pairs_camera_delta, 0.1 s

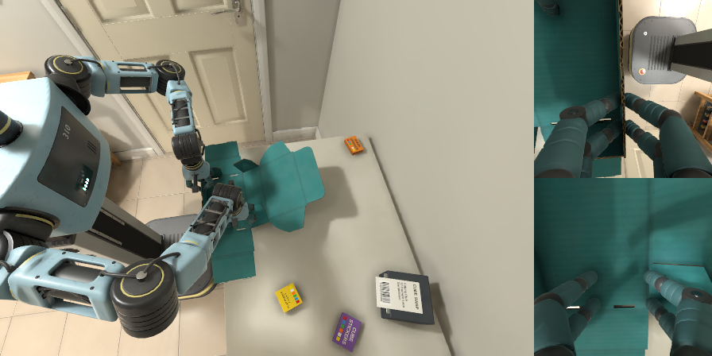R -95 135 883, 4 39 92, 99 -15 2, 52, tips 18 -37 131, 19 32 131, -19 36 131, -19 -37 131. L -227 20 912, -3 48 87, -99 10 -9, 0, tips 19 5 130, 19 -7 130, -19 -6 130, -19 7 130. Base. Camera 1659, -6 -48 -88

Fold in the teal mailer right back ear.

R: position x=-2 y=+19 z=-17 rotation rx=+6.2 ry=-1.0 rz=+0.2 grip=+5 index index_x=+0 index_y=+5 index_z=+0 middle middle_x=+0 middle_y=+0 middle_z=+0 ring ring_x=+0 ring_y=+0 ring_z=+1 | L: position x=+0 y=+1 z=+1 rotation rx=+0.0 ry=+0.0 rz=+0.3 thumb thumb_x=+0 thumb_y=-21 thumb_z=-12 index index_x=+0 index_y=+31 index_z=-21 middle middle_x=+0 middle_y=+28 middle_z=-19 ring ring_x=+0 ring_y=-30 ring_z=-20 | base forward=+0 left=+0 turn_left=+0.0
